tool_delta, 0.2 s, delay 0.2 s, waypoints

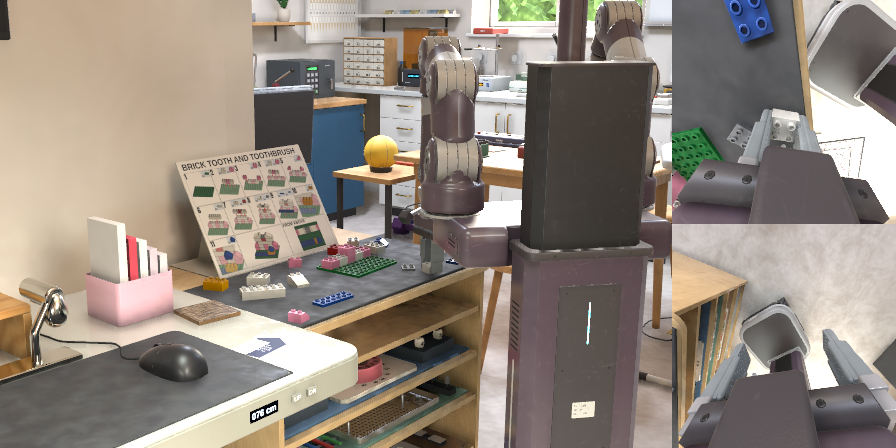R 613 463 2108, 0 100 -1, 99 0 -17, 94. L 227 574 2029, 0 100 0, 46 0 -89, 31. Base. Camera 1319, 0 23 97, 100 0 0

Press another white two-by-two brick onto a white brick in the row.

R499500499 L478477450501500449489 B500500500
